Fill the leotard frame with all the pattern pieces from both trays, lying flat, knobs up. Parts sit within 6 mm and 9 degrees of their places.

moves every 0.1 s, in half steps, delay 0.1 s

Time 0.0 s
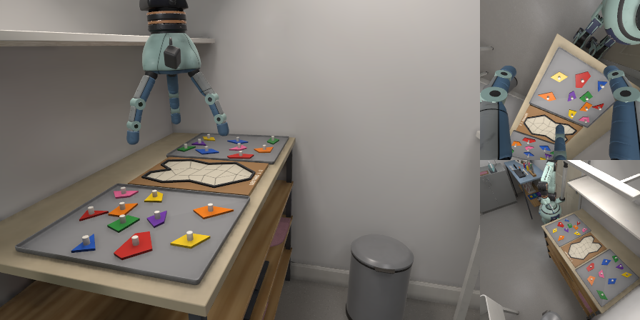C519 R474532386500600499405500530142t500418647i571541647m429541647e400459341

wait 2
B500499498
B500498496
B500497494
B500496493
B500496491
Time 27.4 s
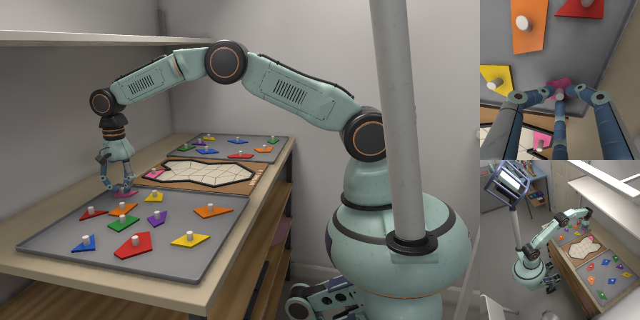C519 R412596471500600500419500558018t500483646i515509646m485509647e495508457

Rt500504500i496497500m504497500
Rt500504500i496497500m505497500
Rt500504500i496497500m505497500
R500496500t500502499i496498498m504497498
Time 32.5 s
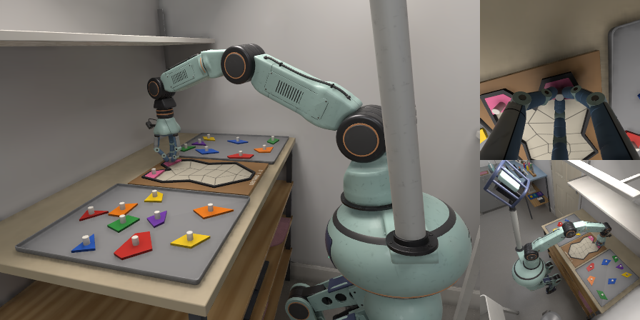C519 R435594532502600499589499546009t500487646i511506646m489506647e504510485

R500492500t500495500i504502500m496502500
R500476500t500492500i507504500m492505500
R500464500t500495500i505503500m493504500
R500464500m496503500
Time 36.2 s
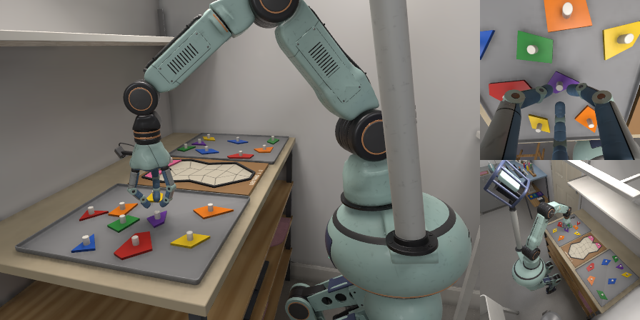C519 R447590431500600500580500561026t500479646i518510647m481511647e518478442

R500528500t500504501i495497500m504497500
R501520502
R500512500t500505500i495497499m505497500
R500506500t500506500i494497500m505497500
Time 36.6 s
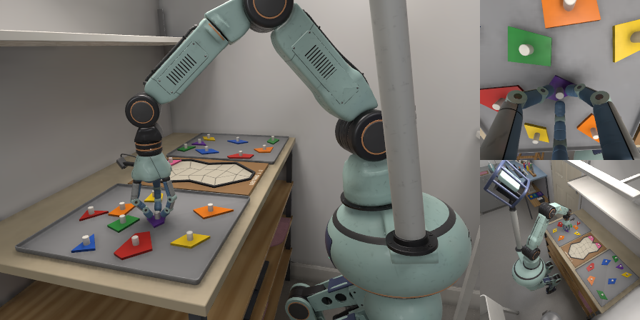C519 R447595431500600500580500561019t500482647i514508647m484509647e516480441

Rt500506500i495497500m505497500
R500500500t500505500i495497500m505497500
Rt500503499i496498498m504498498
R500496500t500509495i488493493m512494493
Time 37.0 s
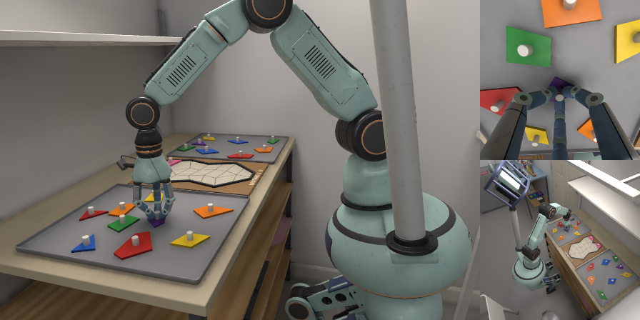C519 R447595431500600500580500561010t500487648i511506648m488507648e516480441

R500488500t500515491i481489487m518490487
R500476500t500516490i479488485m520488486
R500466500
R500460500i480488486
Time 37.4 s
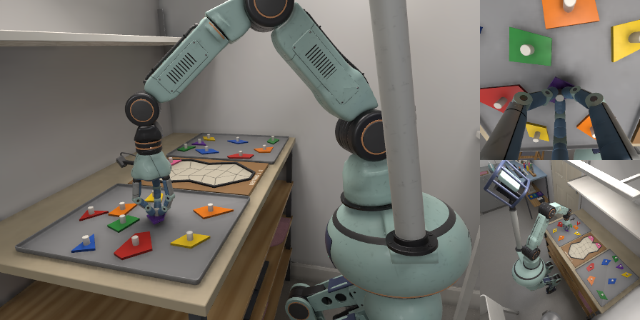C519 R447592431500600500580500561008t500488646i510506647m489506646e518478442

R500462500t500515492m519489487
R500476500
hold
hold
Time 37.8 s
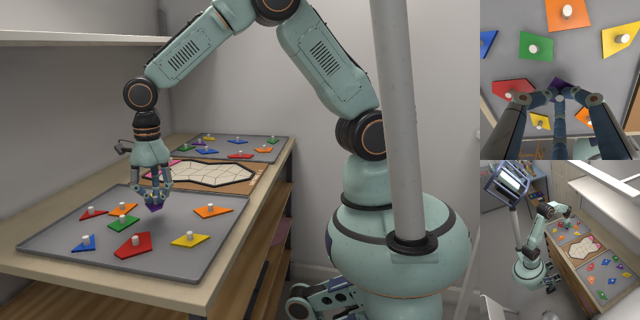C519 R447585431500600500580500561008t500488646i510506646m489506646e521476442

hold
R514498517500496500500
R530494538500494500500
R546490558500490500500
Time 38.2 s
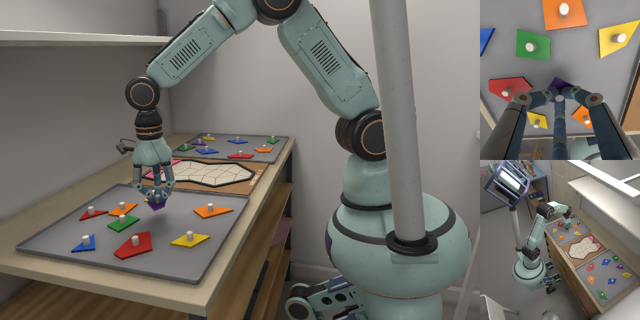C519 R450585435500600500578500563008t500488646i510506646m489506646e523474443

R556492575502486499500
R565492586502486499500
R568494589502484499500
R570494590502484499500
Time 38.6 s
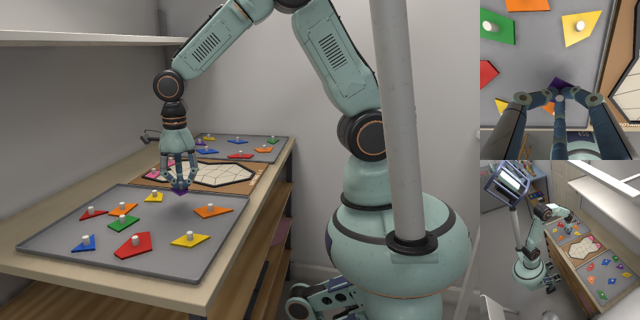C519 R464583453500600500570500571008t500488646i510506646m489506646e534468449

R568496589502484499500
R569500591502484499500
R569502591502484499500
R570504592502484499500
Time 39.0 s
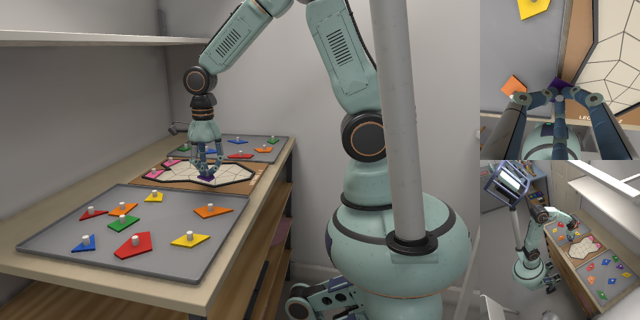C519 R477583471500600500563500578008t500488646i510506646m489506646e541465451

R569506591502484499500
R569508591502484499500
R568510589503484498500
R555512574503486498500
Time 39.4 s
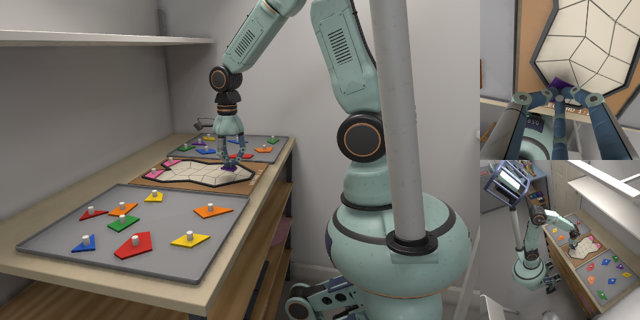C519 R495584493500600500551500586007t500488646i510506646m489506646e547463454

R543516558502490499500
R527526537502494499500
R513532520502496499500
R506524508
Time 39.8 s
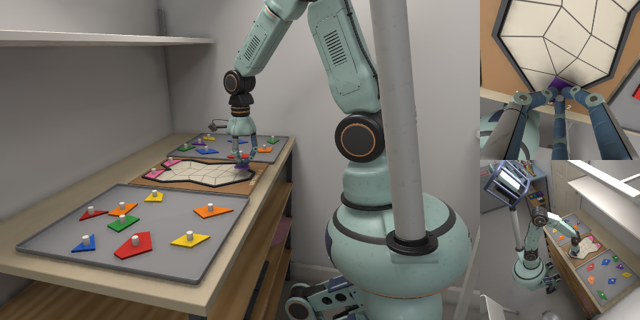C519 R501590502501600500546500589007t500488646i510506646m489506646e545465458

R501512502
hold
hold
hold
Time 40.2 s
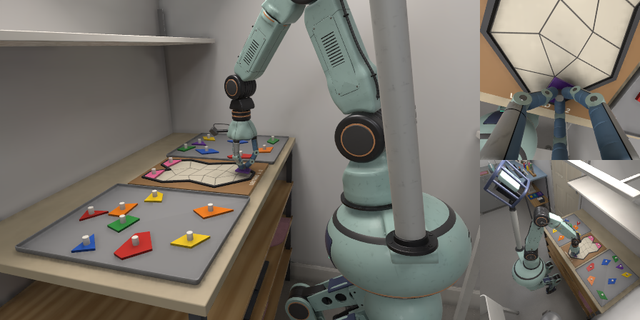C519 R502591502501600501546499589007t500488646i510506646m489506646e544465459

hold
Ri481487486
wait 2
R500502500502500499500
R500506497
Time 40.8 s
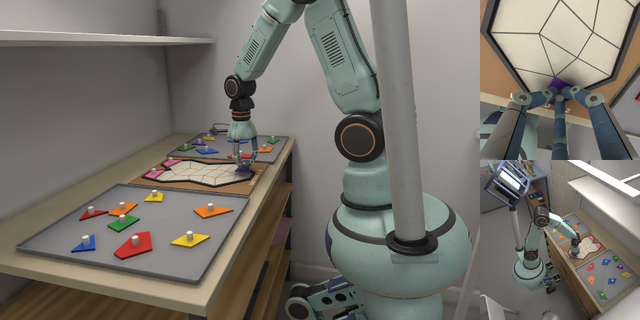C519 R502591502501600501546499589007t500488646i510505646m489506646e544465459

R500508497502500499500
R502508499
R506506501
R508504501
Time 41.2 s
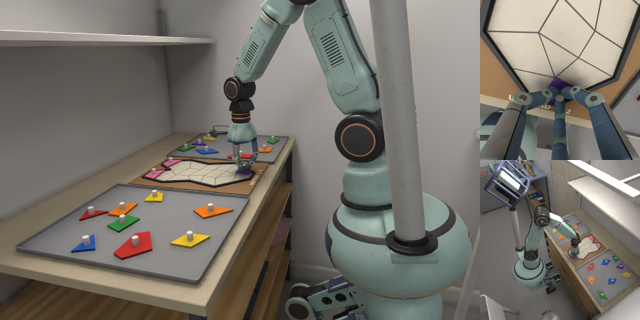C519 R502593501502600502546498589007t500488646i510505646m489506646e544465460

R507502499
R504502499t500512494i485490490m514491491
R501500502t500504498i495497497m505497497
R498498501t500499500i501501500m499501500
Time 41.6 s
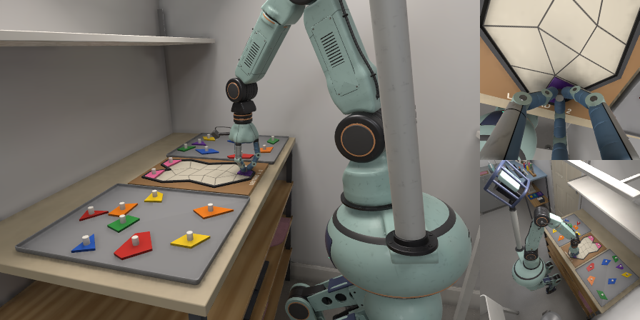C519 R503593501502600502546498589008t500487646i510505646m489506646e544465460

R500496500t500497500i503502500m497502500
R500492500t500495500i504502500m496502500
R500478500t500492500i508505500m493504500
R500464500t500494500i506504500m495503500
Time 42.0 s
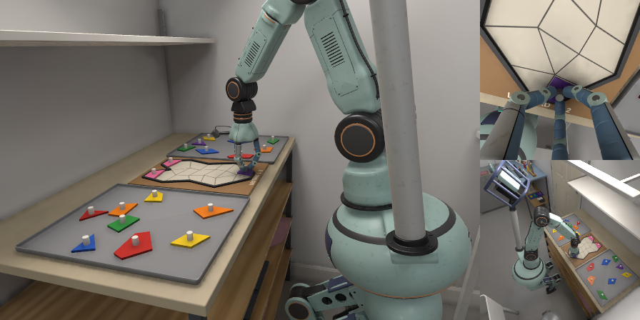C519 R503592502502600502546498589016t500483646i513508647m486508646e545464458

R502466499t500497500i504502500
R500474500
R500486500
R500496500
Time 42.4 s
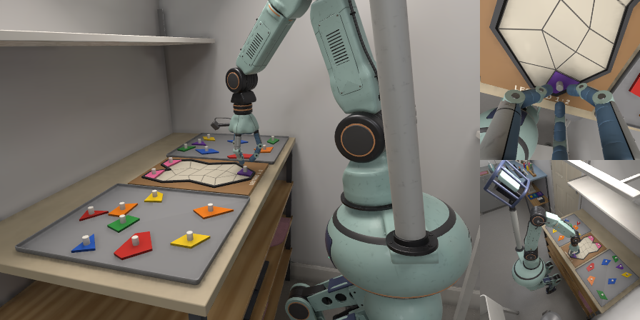C519 R503585501501600502546498589026t500478647i518511647m482510646e548463456

hold
hold
R488498481500498500500
R475496459
R461496434500498500500
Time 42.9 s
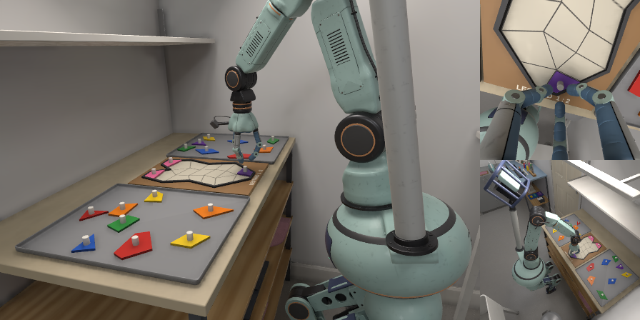C519 R501584499502600502546498589026t500478647i518510647m482511646e549463454

R449494418498496501500
R443494408498494501500
R441494402498494501500
R439496400
